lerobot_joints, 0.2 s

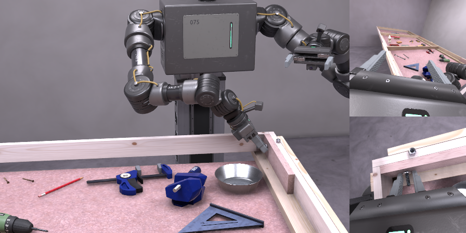R joints 63 8 -68 85 -65 -15 -117, 518 103 828, 4 64 -77, 100 -6 0, 26. L joints 39 42 -10 134 -54 -36 -93, 575 214 1122, 85 -52 -7, -52 -85 -3, 110. Torso joints 678. Camera 2128 -398 1565, -93 12 -35, 13 99 -1
{"right_j1.pos": 62.7, "right_j2.pos": 8.5, "right_j3.pos": -67.5, "right_j4.pos": 85.0, "right_j5.pos": -65.1, "right_j6.pos": -14.6, "right_j7.pos": -117.1, "right_grip.pos": 23, "left_j1.pos": 39.0, "left_j2.pos": 42.0, "left_j3.pos": -10.0, "left_j4.pos": 133.8, "left_j5.pos": -54.3, "left_j6.pos": -35.5, "left_j7.pos": -92.6, "left_grip.pos": 100, "t1.pos": 677.7}

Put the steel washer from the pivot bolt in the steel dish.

{"right_j1.pos": 62.7, "right_j2.pos": 8.5, "right_j3.pos": -67.5, "right_j4.pos": 85.0, "right_j5.pos": -65.1, "right_j6.pos": -14.6, "right_j7.pos": -117.1, "right_grip.pos": 20, "left_j1.pos": 39.0, "left_j2.pos": 42.0, "left_j3.pos": -10.0, "left_j4.pos": 133.8, "left_j5.pos": -54.3, "left_j6.pos": -35.5, "left_j7.pos": -92.6, "left_grip.pos": 100, "t1.pos": 677.7}
